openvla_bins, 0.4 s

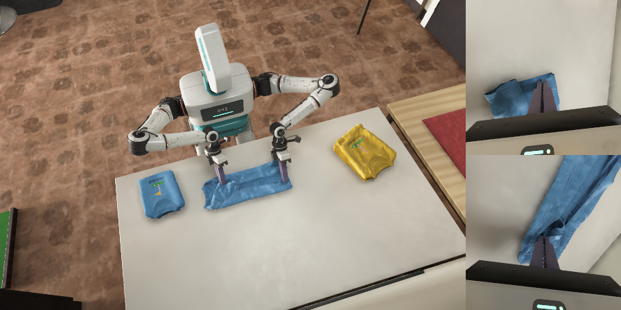R -50 127 1435, 19 84 51, 52 36 -78, 3. L 250 114 1430, 20 87 46, 19 42 -89, 3. Base. Camera 1344, -7 -49 -87

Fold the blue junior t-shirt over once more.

128 129 127 128 128 128 5 128 128 128 127 128 128 5 128 128 128
